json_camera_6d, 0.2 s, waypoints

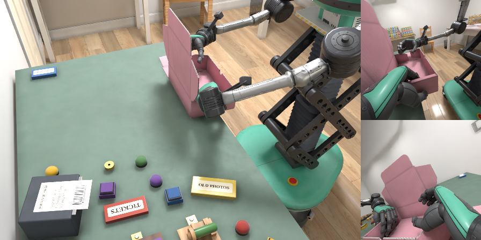R 39 -214 1123, 6 83 -56, -91 -18 -36, 44, tips 17 19 124, 21 78 126, 5 78 125, -12 80 122, -28 81 109. L 128 -50 1020, 39 41 82, 38 75 -55, 8, tips 18 -34 124, 21 -56 125, 5 -58 125, -12 -56 121, -27 -64 109. Base. Camera 1482, 0 -74 -68
{"right": {"position": [0.039, -0.214, 1.123], "rotation": [0.401, -0.535, -0.744, -0.914, -0.179, -0.364], "gripper": 0.044, "thumb": [0.017, 0.019, 0.124], "index": [0.021, 0.078, 0.126], "middle": [0.005, 0.078, 0.125], "ring": [-0.012, 0.080, 0.122], "little": [-0.028, 0.081, 0.109]}, "left": {"position": [0.128, -0.050, 1.020], "rotation": [0.841, -0.523, -0.138, 0.375, 0.747, -0.548], "gripper": 0.008, "thumb": [0.018, -0.034, 0.124], "index": [0.021, -0.056, 0.125], "middle": [0.005, -0.058, 0.125], "ring": [-0.012, -0.056, 0.121], "little": [-0.027, -0.064, 0.109]}, "base": [0.000, 0.000, 0.000]}

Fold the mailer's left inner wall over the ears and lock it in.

{"right": {"position": [0.038, -0.204, 1.120], "rotation": [0.383, -0.523, -0.761, -0.924, -0.206, -0.323], "gripper": 0.045, "thumb": [0.016, 0.016, 0.124], "index": [0.021, 0.078, 0.126], "middle": [0.004, 0.078, 0.125], "ring": [-0.013, 0.078, 0.121], "little": [-0.027, 0.080, 0.109]}, "left": {"position": [0.134, -0.040, 1.030], "rotation": [0.785, -0.586, -0.198, 0.403, 0.728, -0.555], "gripper": 0.009, "thumb": [0.017, -0.034, 0.123], "index": [0.021, -0.057, 0.125], "middle": [0.005, -0.059, 0.125], "ring": [-0.012, -0.057, 0.121], "little": [-0.027, -0.065, 0.109]}, "base": [0.000, 0.000, 0.001]}
